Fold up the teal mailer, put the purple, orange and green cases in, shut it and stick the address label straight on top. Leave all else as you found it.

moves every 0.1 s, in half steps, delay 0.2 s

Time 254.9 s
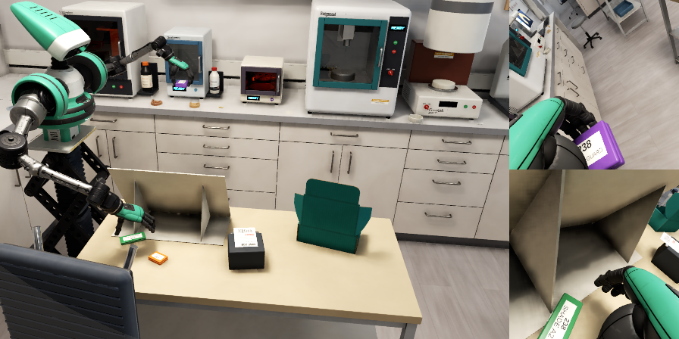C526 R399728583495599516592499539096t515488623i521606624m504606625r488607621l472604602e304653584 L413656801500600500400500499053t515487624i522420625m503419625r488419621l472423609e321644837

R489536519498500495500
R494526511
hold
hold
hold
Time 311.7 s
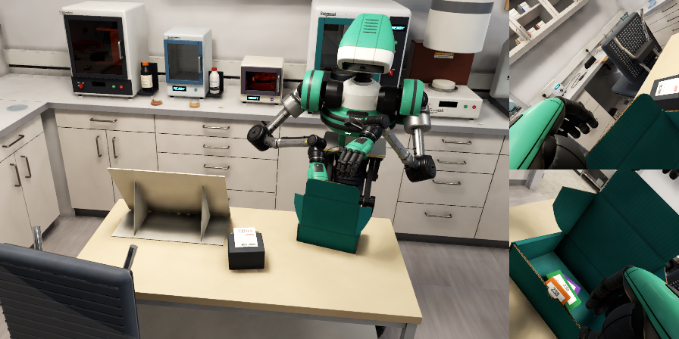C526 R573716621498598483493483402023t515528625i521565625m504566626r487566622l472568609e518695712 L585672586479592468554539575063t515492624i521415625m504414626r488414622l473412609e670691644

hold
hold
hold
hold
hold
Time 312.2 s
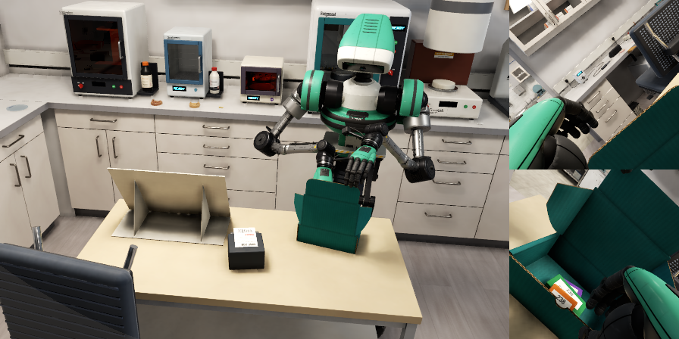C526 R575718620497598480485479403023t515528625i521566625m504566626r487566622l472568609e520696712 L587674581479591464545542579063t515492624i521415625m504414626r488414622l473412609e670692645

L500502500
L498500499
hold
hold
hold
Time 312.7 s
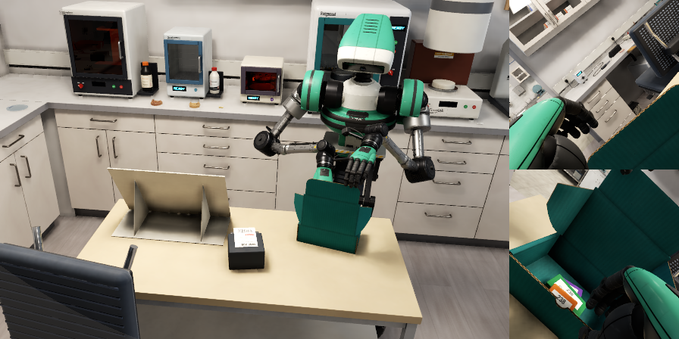C526 R575718620497598480485480403023t515528625i521566625m504566626r487566622l472568609e520696712 L587675580479591464545542579063t515492624i521415625m504414626r488414622l473412609e670692645

Rt500499500i500502501m500499499
Rt500491501i499512502m500492494r500495497l501499500
Rt500476502i497526502m501479476r501482485l503487495
Rt500466499i495530499m502479460r503473464l507474480
Rt500470497i495526496m502488463r502481455l506473461
Ri497515496m501500476r501493466l504488461
Rm500501489l500499475
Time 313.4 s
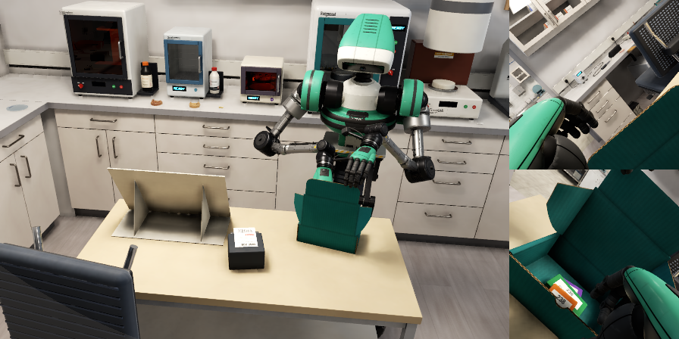C526 R575718620497598480485480403054t515500626i517595627m506543592r490541594l477546595e520696712 L587675580479591464545542579063t515492624i521415625m504414626r488414622l473412609e670692645

Rl500500491
Rr500500498l500500498
Rm500500499r500500498l500500498
Rl500500498
Rr500500498l500500498
hold
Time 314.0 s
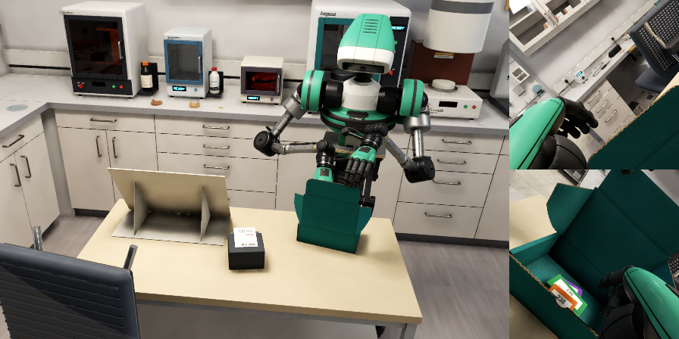C526 R575718620497598480485480403072t515488623i515606624m506544574r490539567l478539560e520696712 L587675580479591464545542579063t515492624i521415625m504414626r488414622l473412609e670692645

Rr500501499
Rr500501499
R501498498500496500500t500502501i500492502
R503494486502478501500t500508501i500489502
R505490474505458504500t500512501
R507488469509448505500t500512501i500495500 L500500500
R509490469509444503500t500507501
R511492470508444503500t500503501i500492501m500500499r500500499l501500499
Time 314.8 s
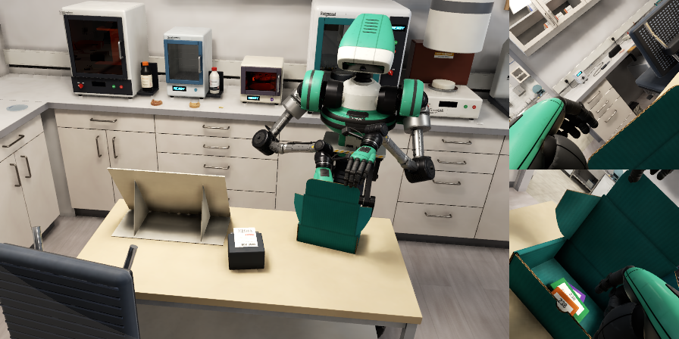C526 R576717617499598482505482402058t515497624i515595626m506544574r490540566l478539560e516692708 L587675581479591464545542579063t515492624i521415625m504414626r488414622l473412609e670692645

R510494472508444503500t500492498i500498500m500499500r501500500
R511498476508444503500t500498499m500499500r501500500
R510500478508444503500t500498498m500500501r500500501
R509504482508444503500t500502499r499500500
R509508486508442503500t500503500
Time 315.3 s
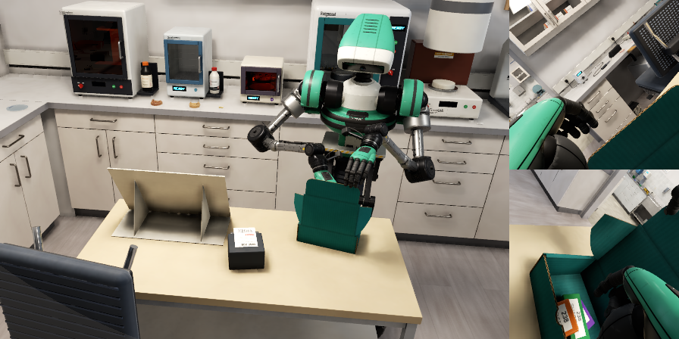C526 R579716610502599489551490415053t515499625i515591626m506543574r491540566l479539559e513684699 L587675581480591464545542579063t515492624i521415625m504414626r488414622l473412609e670692645

R510510489508444503500t500511501i500488500m500500498r500500499
R509510493508444503500t500502500i499500500m500500499r500501500
R506510494509444505500i500503500r500501500
R504510495507448505500m500500501r500500501
R503506497504466501500
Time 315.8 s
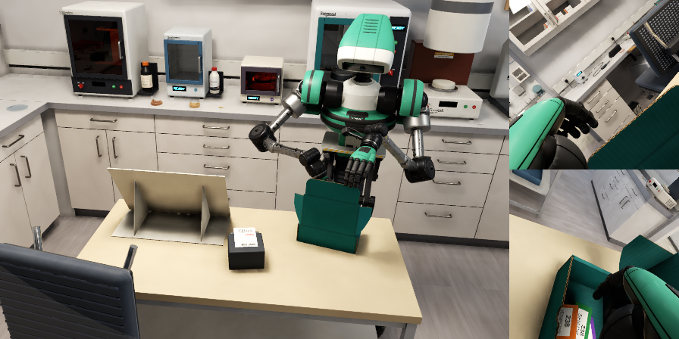C526 R581718607502600497586497449046t515505625i515587626m506543574r490540566l479539559e516680689 L587675580480591464545542579063t515492624i521415625m504414626r488414622l473412609e670692645

hold
hold
hold
R504514508t500503500i500498500
R506530513t500505500i500497500r500500499
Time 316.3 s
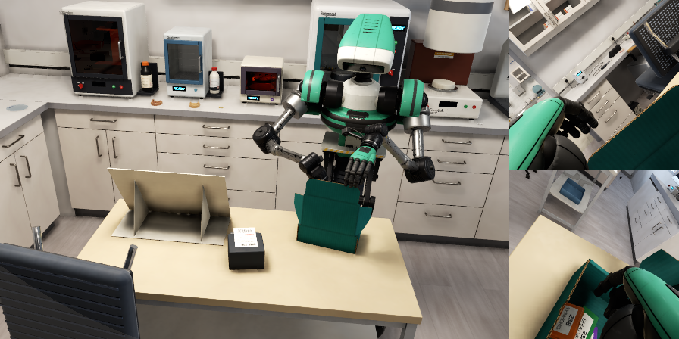C526 R581719607501600500594499467050t515502624i515591626m506543574r490540567l479539559e519680685 L587675581479591464545542579063t515492624i521415625m504414626r488414622l473412609e670692645

R506536513t500515500i500486500m500500498r500500497l500500499
R504532508t500502500i500499500m500501500r500500499l500500501
R503526503t500497500m500500501r500500501
R502520501m500500501
R500510500
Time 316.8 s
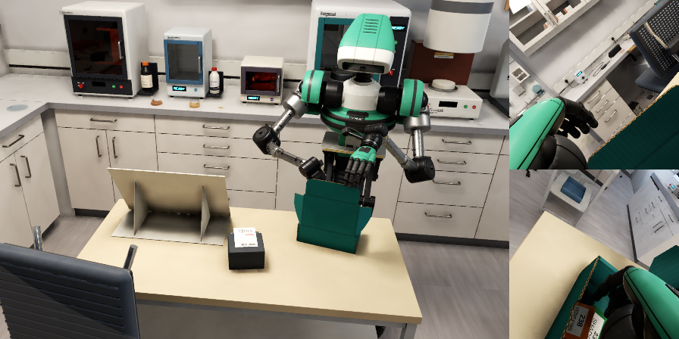C526 R582726609501600500594499467039t515510625i515585626m506544574r490540565l479539559e519683687 L587675580479591464545542579063t515492624i521415625m504414626r488414622l473412609e670692645

hold
hold
R500500500
R500504500
R500506500
R500508500
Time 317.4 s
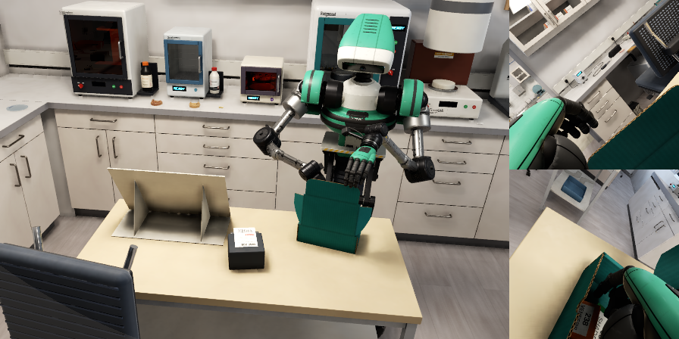C526 R582729609501600500594499467045t515505625i515588626m506544574r490540566l479539560e520683688 L587675581479591464545542579063t515492624i521415625m504414626r488414622l473412609e670692645

R500508500
R502508501
R502508501
hold
hold
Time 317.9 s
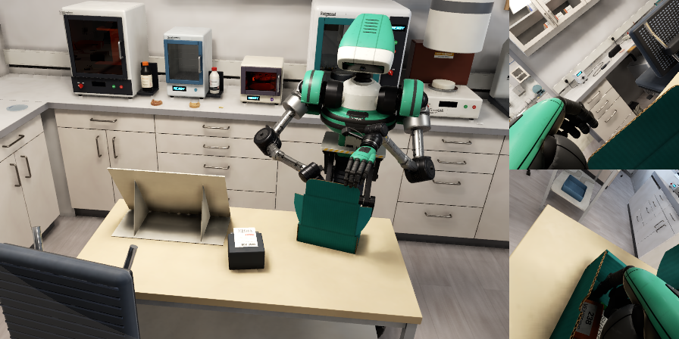C526 R583731609501600500594499467045t515505625i515588626m506544574r490540566l479539560e520684688 L587675580479591464545542579063t515492624i521415625m504414626r488414622l473412609e670692645

hold
hold
hold
hold
hold
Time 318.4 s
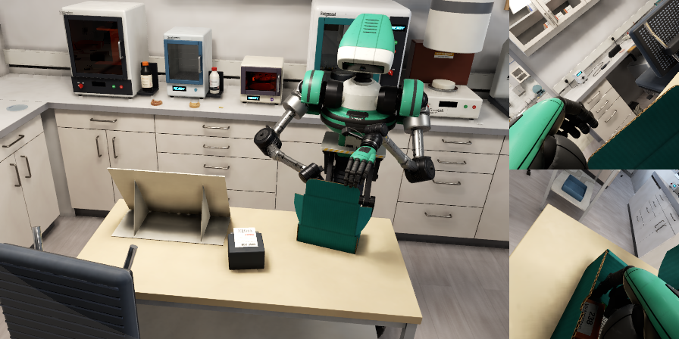C526 R583731609501600500594499467046t515505624i515588626m506544574r490540566l479539560e520684688 L587675580479591464545542579063t515492624i521415625m504414626r488414622l473412609e670692645

hold
hold
hold
hold
R499500502
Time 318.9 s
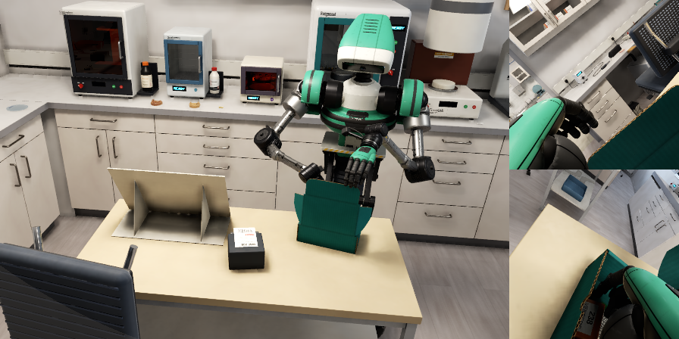C526 R583731609501600500594499467046t515505624i515588626m506544574r490540566l479539560e520684688 L587675580479591464545542579063t515492624i521415625m504414626r488414622l473412609e670692645

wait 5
Rt500506500i500496500
R500498500t500511500i500490500
Rt500512500i500489500
Rt500499500i500498500
Rt500503500i500497500m500500499r500500499l500500499
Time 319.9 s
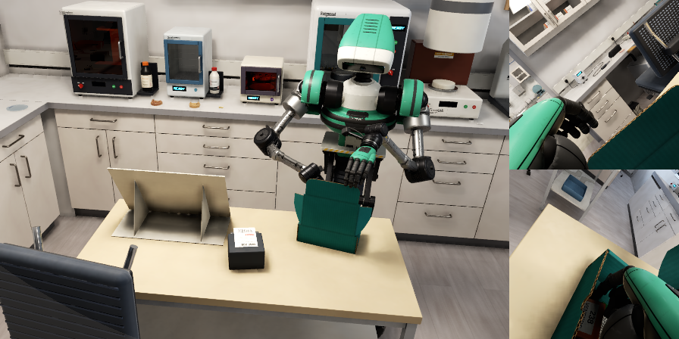C526 R582731609501600500594499467035t515513625i515582626m506544574r490540566l479539560e520684688 L587675580479591464545542579063t515492624i521415625m504414626r488414622l473412609e670692645

Rt500508499i500493499m500500497r500500497l500500497
Rt501512499i501490499
Rt501510499m500500497r500500497l501500497
Rt501512499i501488499m500500497r500500497l501501498
Rm500500497r500500497l501501498
Rm500500497r500500497l500500498
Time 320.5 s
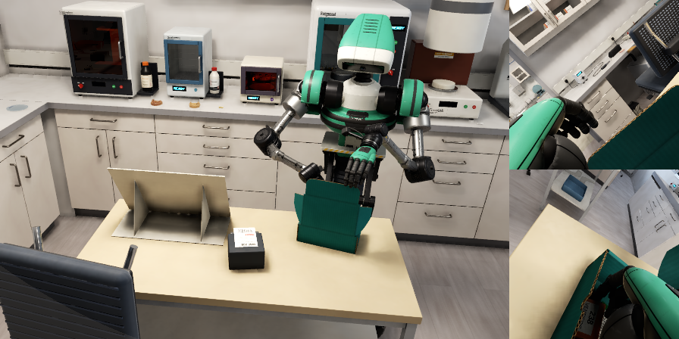C526 R582731609501600500594499467033t515514624i515580625m506544571r490540563l479540557e520684688 L587675580479591464545542579063t515492624i521415625m504414626r488414622l473412609e670692645

Rm500500497r500500497l500500498
hold
Rm500500497r500501498l500501498
R501494498
R499482497
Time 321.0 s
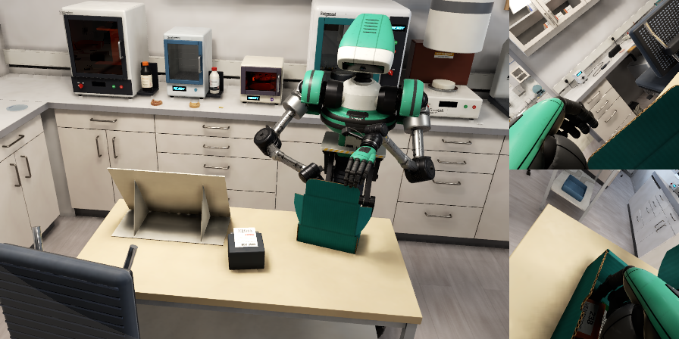C526 R582731609501600500594499467033t515514625i515580625m506544566r490540558l479541553e520684688 L587675580479591464545542579063t515492624i521415625m504414626r488414622l473412609e670692645

R498472495502504501500t500512498m500501498r499501498l500501498
R496470492502510501500
R495476485500514500500
R491484478500516500500r500502499
R490494475499516502500
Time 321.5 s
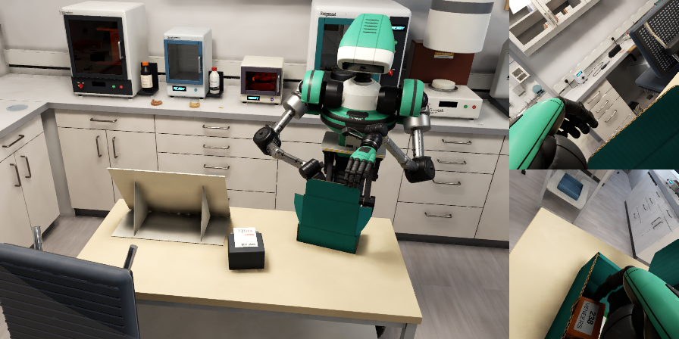C526 R582725607501600500592500462033t515514624i515580625m506545563r490541556l478542551e519682687 L587675580479591464545542579063t515492624i521415625m504414626r488414622l473412609e670692645

R489500473499516502500
R491502478500514500500
hold
hold
hold
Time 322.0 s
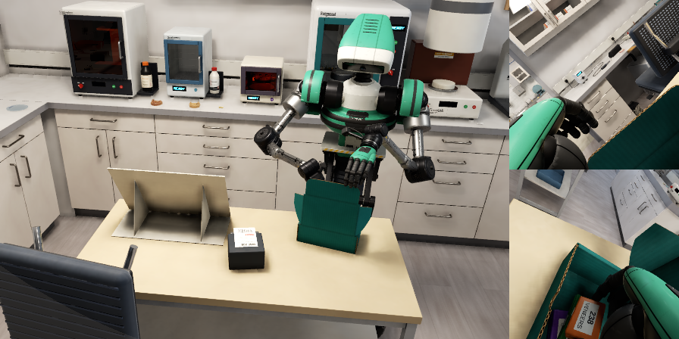C526 R579725601500600501587500451033t515514624i515580625m506545563r490543555l478542551e520682685 L587675580480591464545542579063t515492624i521415625m504414626r488414622l473412609e670692645

hold
R500502500
R501506498
R501508498
R499508497
R499508497
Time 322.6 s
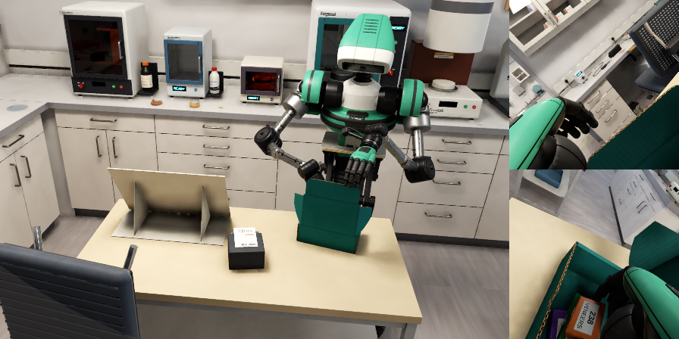C526 R579726601500600500587500451033t515514624i515580625m506545563r490543555l478542551e521682685 L587675580479591464545542579063t515492624i521415625m504414626r488414622l473412609e670692645

R499510497
R500510500
R500510500
R500510500
R500512500
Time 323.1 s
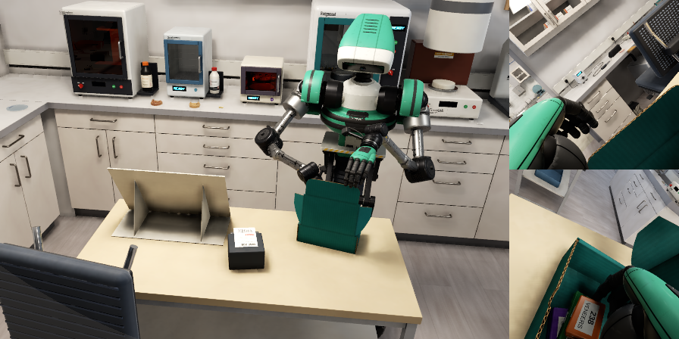C526 R579728601500600500587500451033t515514624i515580625m506545563r490543555l478542551e521683685 L587675580479591464545542579063t515492624i521415625m504414626r488414622l473412609e670692645

R500508500
hold
hold
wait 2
Rt501509499i501491499
Rt500503500i500497500
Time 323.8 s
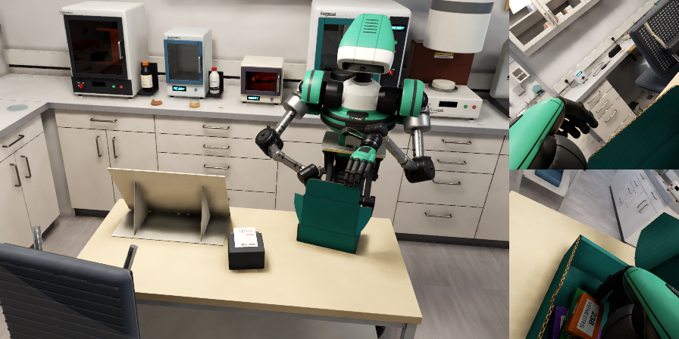C526 R579730601500600500587500451033t515515624i515580625m506545563r490543555l478542551e522683685 L587675580479591464545542579063t515492624i521415625m504414626r488414622l473412609e670692645

Rt500499500i500501500
Rt500498500i500501500
Rt500498500i500502500
Rt500498500i500502500
R500498500t500494500i500505500m500500502r500499501l500499501
Rt500491500i500508500m500499506r500499502
Rt500493500i500506500r500499505l501498505
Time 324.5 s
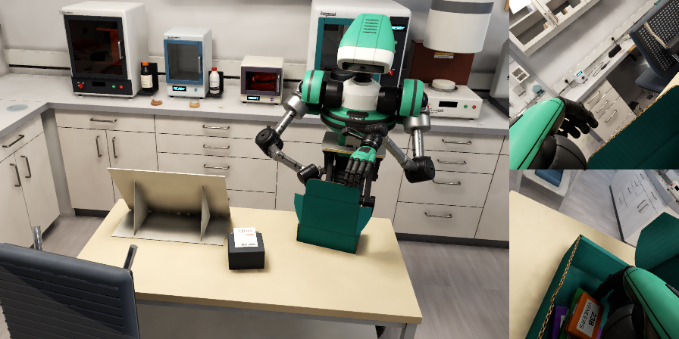C526 R579730601500600500587500451038t515511624i515583625m506545563r490543555l478542551e522683685 L587675580479591464545542579063t515492624i521415625m504414626r488414622l473412609e670692645

Rm500500506r500499504l501499504
Rm500500506r500499506l501499506
Rr500499505
Rr500499505l500499504
Rr500500502
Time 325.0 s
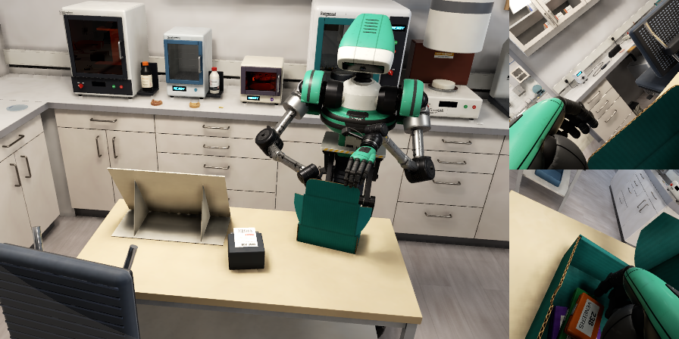C526 R579730601500600500587500451049t515503624i515590626m506544572r490541562l479540557e522683685 L587675580479591464545542579063t515492624i521415625m504414626r488414622l473412609e670692645

R500498500r500500501l500500501
R500486500
R499472502e489486496
R500458511
R501450522
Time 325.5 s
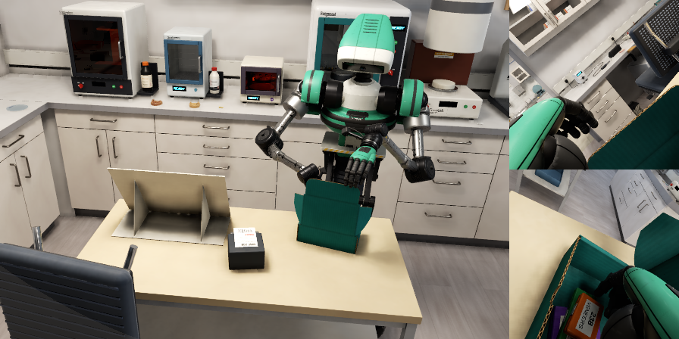C526 R579728601500600500587500451049t515503624i515590626m506544574r490540566l479539560e521682685 L587675580479591464545542579063t515492624i521415625m504414626r488414622l473412609e670692645

R501444528
R499448527
R500466519500500500500
hold
hold
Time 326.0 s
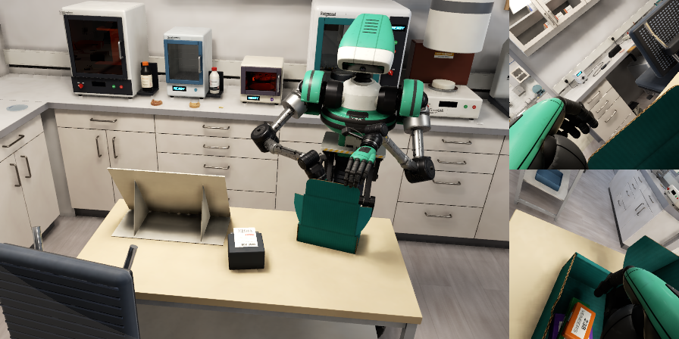C526 R579716606500600500587500451049t515503624i515590626m506544574r490540566l479539560e516679687 L587675581479591464545542579063t515492624i521415625m504414626r488414622l473412609e670692645

hold
hold
hold
Rt500498500i501503500m500500504r500500501
Rt500494500i502508500m499503521r500497512l501499504
Rt500489500i504511500m498523543r498512541l501500525
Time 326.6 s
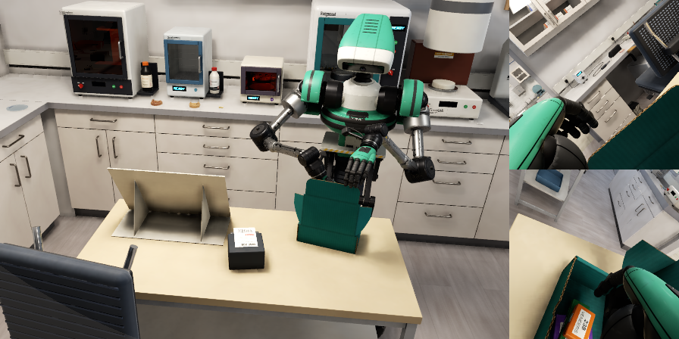C526 R579715606500600500587500451049t515503624i515590626m506544574r490540566l479539560e516679687 L587675580479591464545542579063t515492624i521415625m504414626r488414622l473412609e670692645

Rt500487499i505509499m498554544r497539553l497523546
Ri504507498m499552527r497565539l492558539
Rm500534507r500547516l492562515
Rm500517500r501524500l497536497
Rr500512498l500512495
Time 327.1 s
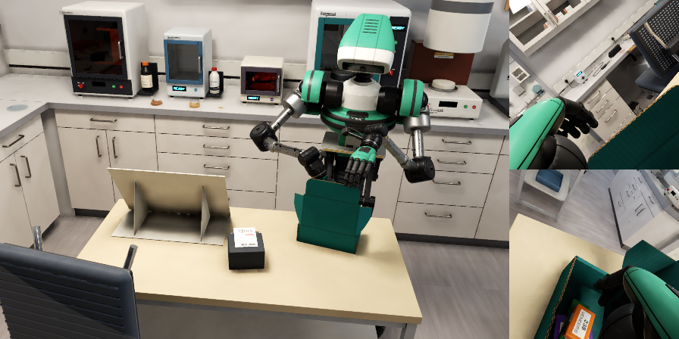C526 R579715606500600500587500451094t515489623i521601626m504595626r487589624l473578611e516679687 L587675580479591464545542579063t515492624i521415625m504414626r488414622l473412609e670692645

R499500502500502500500t500502501i501500500m500496500r500503498l501494503 Lt500497500i500503500m500503500r500503500l500503500
R498502506498514499500t500508501i500494500m500489500r500494499l500494503 Lt500491500i500508500m500509500r500508500l500509500
R495502513496526499500t500511501i500491500m500489500r500489499l500493503 Lt500488500i500512500m500512500r500512500l499512500
R496502518494532498500t500513501i500492499m500488500r500489500l500492502 Lt500489500i500512500m500513500r500512500l499511500
R496502518492534497500i500492499m500488500r500488500l500489501 Lt500490500i500505500m500506500r500505500l500504500
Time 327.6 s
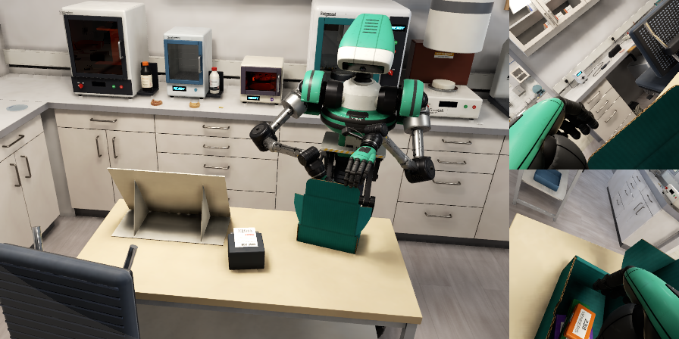C526 R579716607500600499584499445089t515492624i521596627m504596625r488598622l472594608e514679690 L587675580479591464545542579052t515487624i521420625m504420626r488420622l473419609e670692645

R496504516492534497500i500490500m500488500r500488500l500488501 Lt500497500i500505500m500505500r500505500l500505500
R497504514494532498500t500503498i500488500m500488500r500488500l500488500 Lt500497500l500503500
R497504514495532496500t500508499i500488500m500488500r500488500l500488500 Lt500498499m500503499
R497502514495534496500t500510500i500488500m500488500r500488500l500489500 Lt501490498i500505499m500503499
R497502514494534498500t500512500i500488500m500489500r500488500l500495500 Lt500499500i500501500m501500500
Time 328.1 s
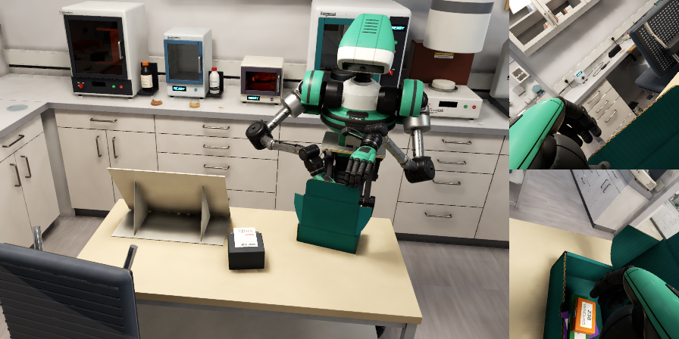C526 R578716611502600494564494424059t515505625i521580626m504578626r488579622l472576609e511682699 L587675581479591464545542579031t515477624i521431626m504431626r488430622l472428609e670692645

R498502512494532498500t500512500i500494500m500494500r500495500l500497500 Li500499500m500499500
R498502512494532498500t500511500i500494500m500496500r500496500
R498502512494534498500t500511500
R499502510494534498500t501507499i500493499m500496499
R499502510494534498500t500501500i500499500m500499500
